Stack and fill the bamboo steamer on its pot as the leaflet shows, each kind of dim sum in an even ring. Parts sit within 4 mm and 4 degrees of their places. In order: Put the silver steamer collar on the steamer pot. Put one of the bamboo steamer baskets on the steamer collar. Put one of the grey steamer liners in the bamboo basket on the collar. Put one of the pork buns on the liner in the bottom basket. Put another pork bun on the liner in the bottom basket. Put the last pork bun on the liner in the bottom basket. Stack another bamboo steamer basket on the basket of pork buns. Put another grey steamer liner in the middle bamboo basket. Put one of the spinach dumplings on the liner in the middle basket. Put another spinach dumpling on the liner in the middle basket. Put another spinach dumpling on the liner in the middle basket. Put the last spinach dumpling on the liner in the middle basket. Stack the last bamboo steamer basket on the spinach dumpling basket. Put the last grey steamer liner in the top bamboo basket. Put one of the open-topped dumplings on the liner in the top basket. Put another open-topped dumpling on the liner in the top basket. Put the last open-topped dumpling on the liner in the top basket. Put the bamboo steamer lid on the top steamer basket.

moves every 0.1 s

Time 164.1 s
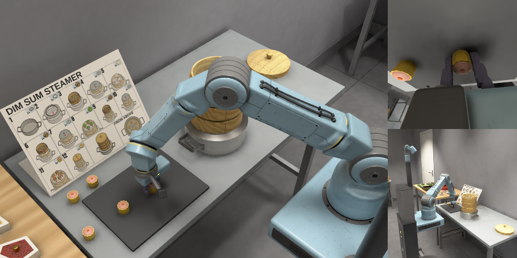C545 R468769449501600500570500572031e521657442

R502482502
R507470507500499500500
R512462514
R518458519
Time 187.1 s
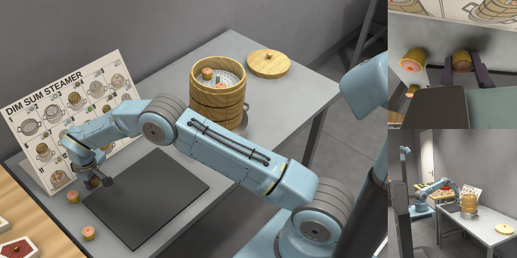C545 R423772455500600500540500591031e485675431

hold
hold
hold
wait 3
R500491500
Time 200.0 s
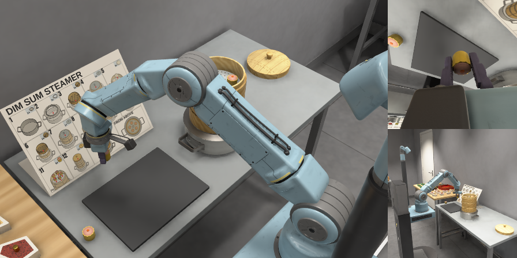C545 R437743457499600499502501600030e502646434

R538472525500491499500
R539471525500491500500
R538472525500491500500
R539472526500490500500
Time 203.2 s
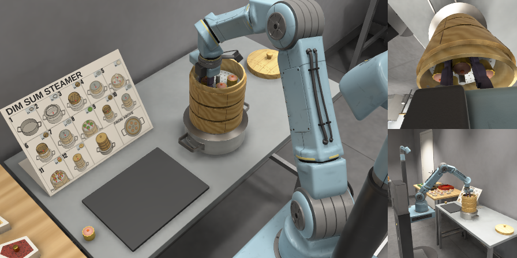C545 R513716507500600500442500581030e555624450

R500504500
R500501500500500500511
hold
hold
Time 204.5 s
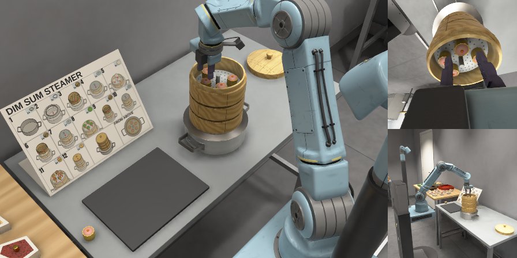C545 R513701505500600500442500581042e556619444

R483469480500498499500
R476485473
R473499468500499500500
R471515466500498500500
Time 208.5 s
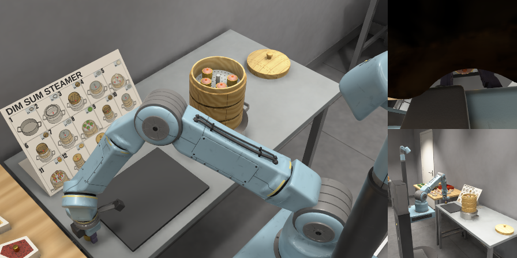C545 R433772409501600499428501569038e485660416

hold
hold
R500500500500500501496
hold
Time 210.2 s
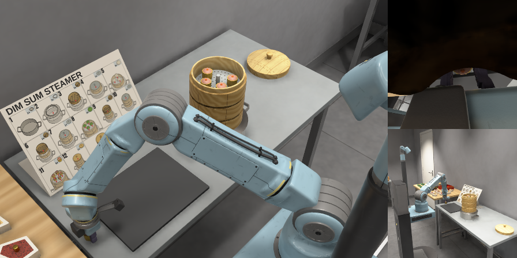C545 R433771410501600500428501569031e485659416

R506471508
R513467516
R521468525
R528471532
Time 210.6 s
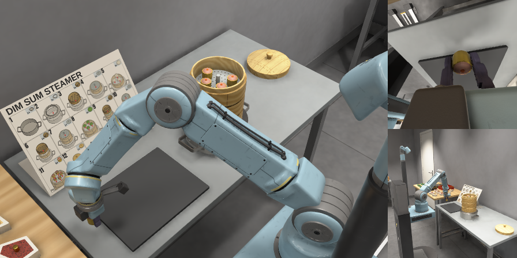C545 R438758416501600500428500569031e493648420

R531472536
R530472535
R530473535
R530473536
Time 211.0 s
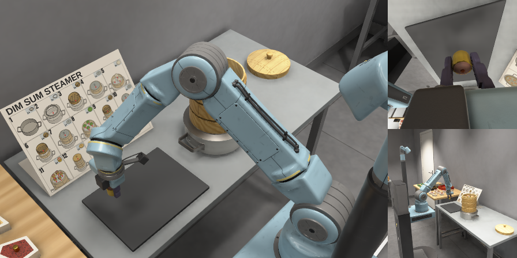C545 R451746432501600500428500569031e507636428

R530473536
R530472536
R530473536
R531473536
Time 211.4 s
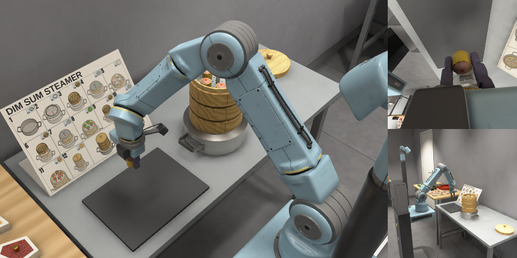C545 R462735446501600500428501569031e522628434

R531473536
R531472536
R529473535501500500500
R530472537
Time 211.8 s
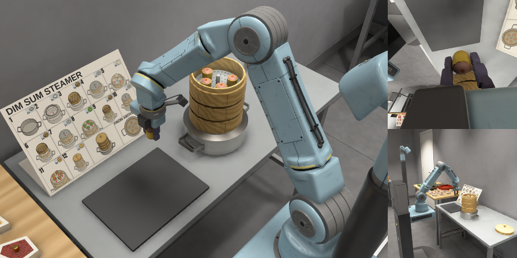C545 R477722463501600501428500569031e535621436

R530473536
R531473536
R531473536
R531473536
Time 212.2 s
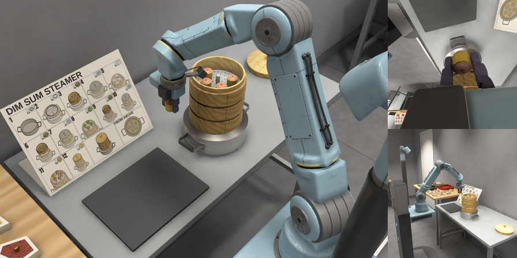C545 R490710479501600500428500569031e546618437

R531473536
R531474536
R532481537
R533488539
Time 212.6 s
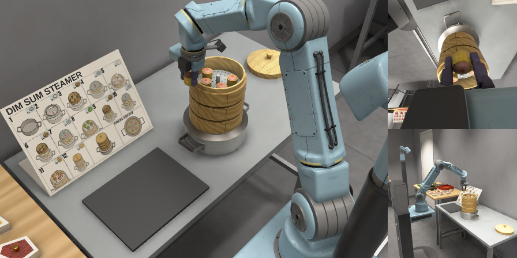C545 R501700493501600500428500569031e554617440

R535492541
R534493540
R535496540
R532500537
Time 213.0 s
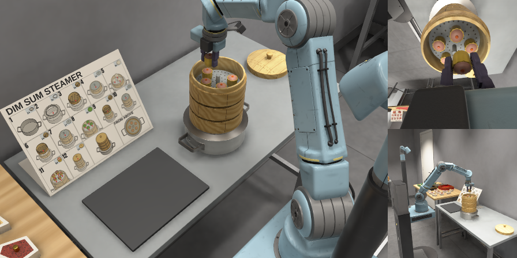C545 R516696511501600500428500569031e560621447

R526506530
R519510521
R512508513
R506505506
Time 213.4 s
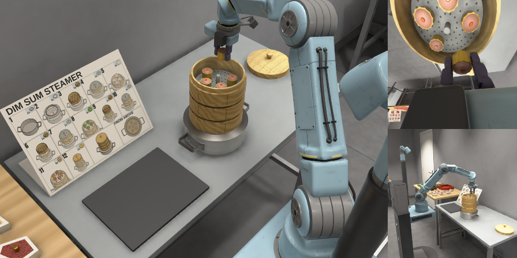C545 R527699523501600500428501569031e563626454

R502502503
hold
hold
hold
hold
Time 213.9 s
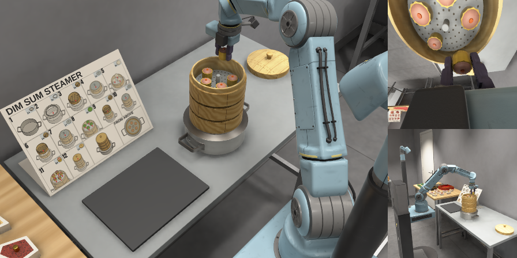C545 R527700524501600500428501569031e563626454

R500510497
R501521495
R501528497
R501529499
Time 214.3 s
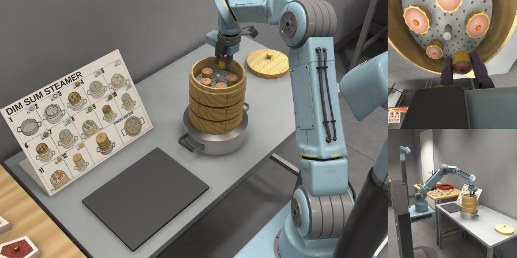C545 R528709522501600500428501569031e563627455

R500525500
R500518500
R500512500
R500508500
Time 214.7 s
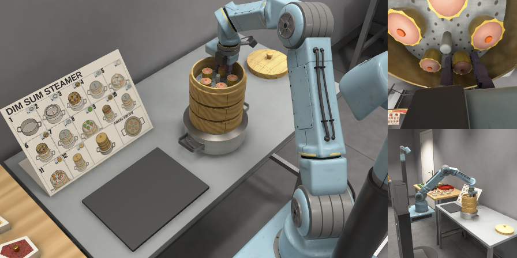C545 R528716522501600500428501569031e563630458

hold
R500501500500500500510
hold
hold
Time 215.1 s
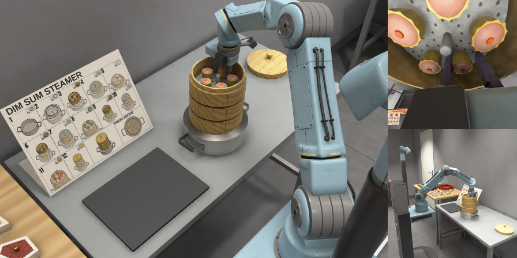C545 R528717522501600500428501569039e563630458

hold
hold
R501500499
R502498498
R501491498
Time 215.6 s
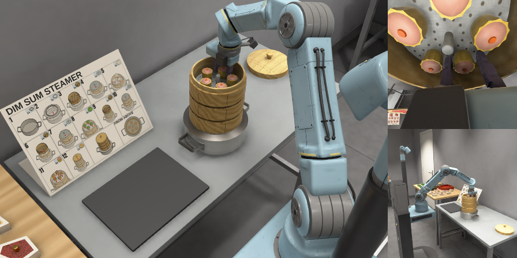C545 R528716522501600500428501569041e563630458

R500483499
R500473500
R500468500
R500472500
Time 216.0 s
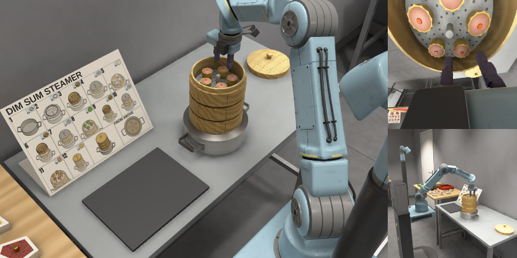C545 R528704522501600500428500569041e563626454

R500481500
R500490501
hold
hold
hold
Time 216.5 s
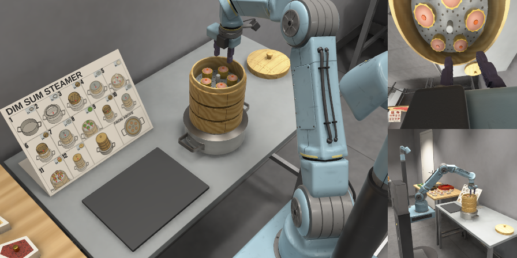C545 R528701522501600500428501569041e563625453

hold
B500499500
B500494500
B500486500
B500477500
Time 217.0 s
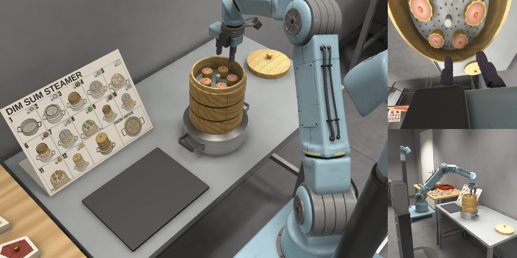C545 R531700525501600500428501569041e565625455

B500467500
B500458501
B500451501
B500446500
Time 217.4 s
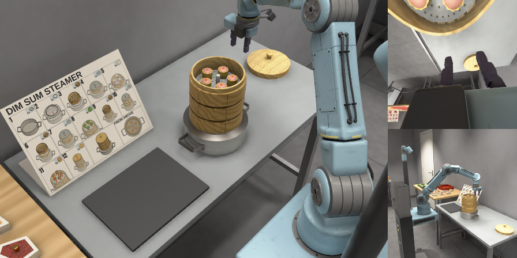C545 R544701538501600500428501569041e577625467

B500440500
B500436500
B500434501
B500434501
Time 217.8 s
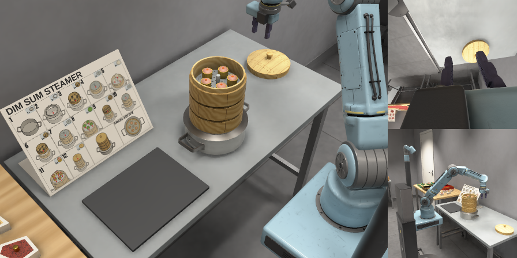C545 R563701558501600500428501569041e596625487

B500435501
B500438500
B500442500
B499447500
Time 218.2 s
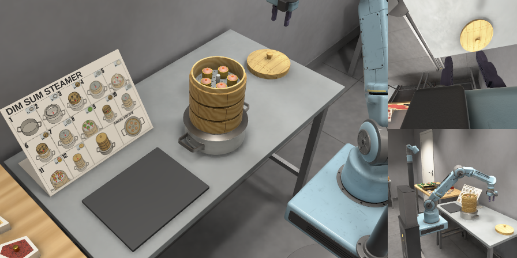C545 R582701577501600500428501569041e615625506

B499452501
B500460500
B500469500
B500479500
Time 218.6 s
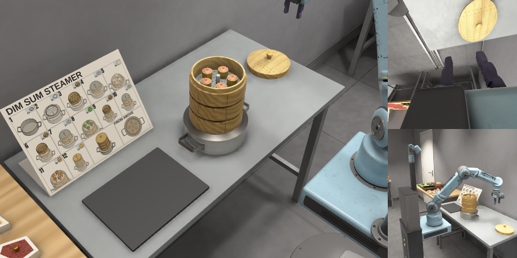C545 R593701589501600500428501569041e628625519

B500488500
hold
hold
hold
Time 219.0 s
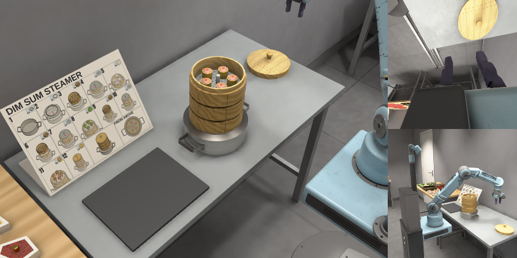C545 R594700590501600500428501569041e630625521

hold
hold
hold
R498511505500502500500
R495523510500504500500
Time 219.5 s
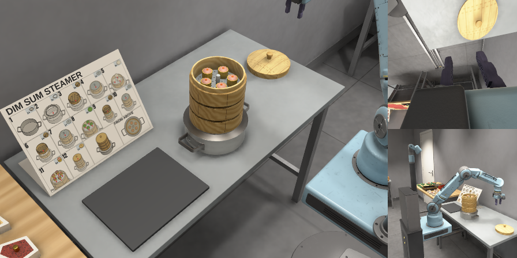C545 R594704591501600500429501571041e629626522

R492536515500507500500
R491544518500509500500
R491548520500509500500
R490549521500509500500
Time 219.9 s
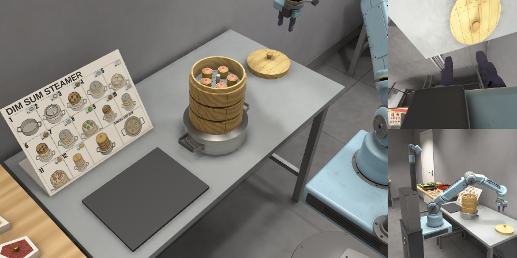C545 R590723599501600500439501579041e625637532

R490548520500509500500
R490548519500509501500
R490548520501509501500
R491545519501509500500
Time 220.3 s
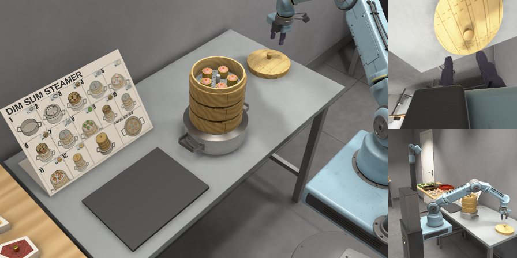C545 R585743608501600500450501586041e619654542

R492537515500507500500
R495528512500505500500
R498516508501503500500
R498508503
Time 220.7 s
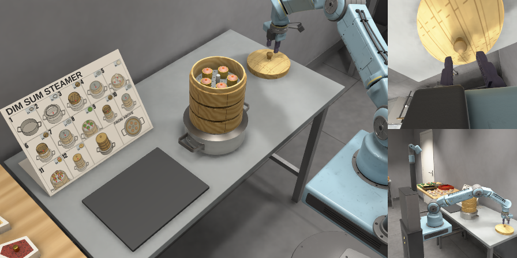C545 R583753612501600500456501590041e616666547

R499503501
R500501501500501500500
hold
hold
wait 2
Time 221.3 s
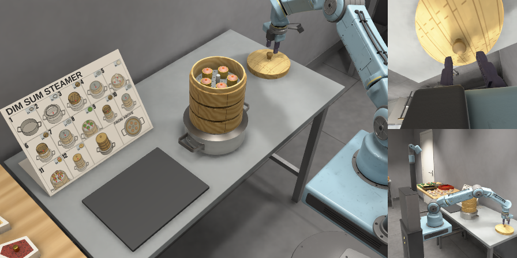C545 R583754612501600500457501590041e615667547

hold
R499500499
hold
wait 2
R495505498
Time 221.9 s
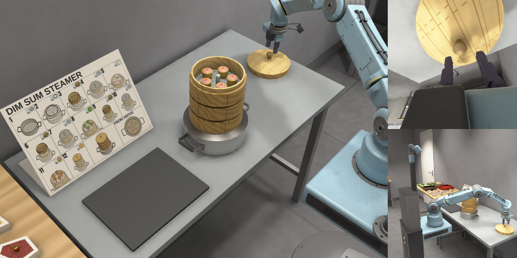C545 R583754612501600500457501590041e615667547

R491511496
R493514497
R499513499
R500511500
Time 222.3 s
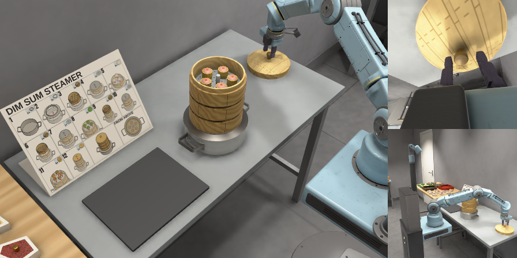C545 R580759611501600500457501590041e613670548

R500508500500499501490
R499504501
R500502502500500500500
hold
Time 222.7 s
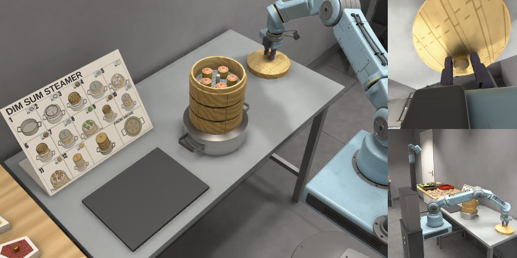C545 R580762612500600500456500590031e613672549

hold
R500500500500500500487
hold
hold
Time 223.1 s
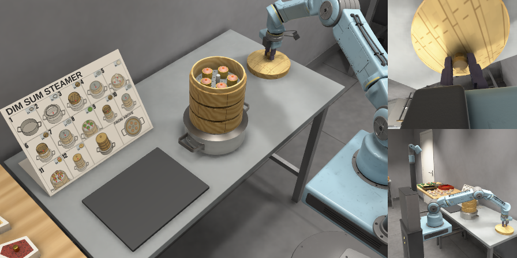C545 R580762612500600500456501590025e613672549

hold
hold
R500500500500500500490
R500498500
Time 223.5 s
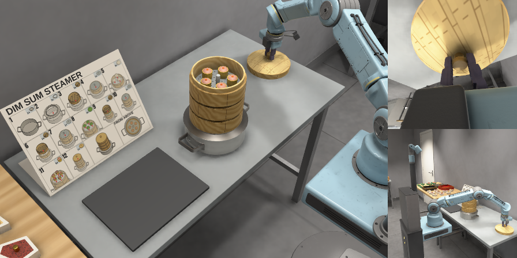C545 R580762612500600500456501590025e613672549

R500491500
R498481498
R494470491500502500500
R488463483500505500500
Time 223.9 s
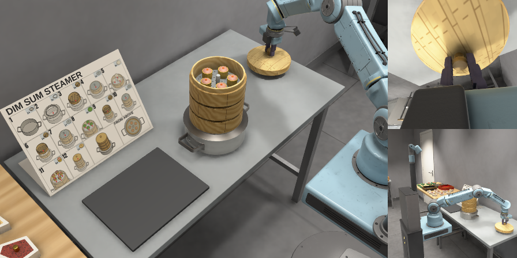C545 R580756611500600500456501590024e613666547

R483460475500507500500
R480462470500507500500
R479461468500508500500
R479461466500508500500
